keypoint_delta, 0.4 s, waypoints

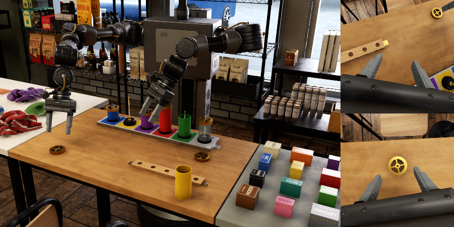R -429 587 1241, -9 93 -36, -96 1 27, 73. L -82 514 1215, -50 83 -27, -48 -1 88, 68. Base. Camera 669, 0 38 92, 100 -1 0

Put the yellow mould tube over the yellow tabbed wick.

R501523479487500492493498509 L557516378488487454518486476 B500500500
